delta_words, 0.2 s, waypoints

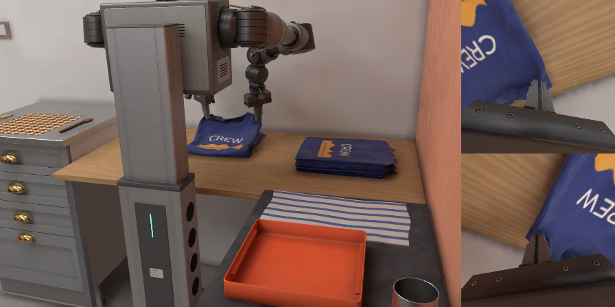R 103 518 1943, 3 98 21, -93 11 -36, 4. L -127 518 2017, 10 98 19, -54 -10 84, 4. Base. Camera 628, -1 33 94, 100 4 0

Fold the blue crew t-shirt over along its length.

R right 10 down 17 away 26 tipaway 3 cw 17 tipleft 4 close 4 L right 9 down 16 away 25 tipaway 1 ccw 16 tipright 5 close 4 B501500500
